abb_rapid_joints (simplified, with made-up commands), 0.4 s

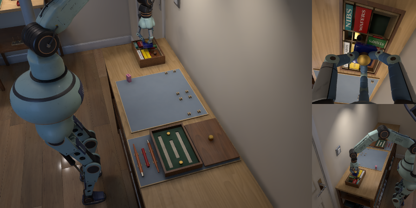R joints -28 50 78 -2 50 48, 525 286 111, -2 -1 -100, 95 -32 -2, 26, tips 0 -22 145, 18 10 144, -18 10 144. Torso joints 319. Base. Camera 182 -1165 952, 19 72 -67, 96 -28 -3
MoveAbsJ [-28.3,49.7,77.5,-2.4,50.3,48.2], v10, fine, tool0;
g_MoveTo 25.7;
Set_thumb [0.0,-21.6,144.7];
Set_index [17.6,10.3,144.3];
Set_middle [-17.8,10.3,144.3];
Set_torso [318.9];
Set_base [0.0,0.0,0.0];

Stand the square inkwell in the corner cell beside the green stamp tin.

MoveAbsJ [-32.3,60.7,56.0,-2.2,60.4,48.6], v300, fine, tool0;
g_MoveTo 10.8;
Set_thumb [0.0,-6.2,137.6];
Set_index [-1.3,-0.5,133.3];
Set_middle [0.9,-0.5,133.8];
Set_base [0.0,0.1,0.0];
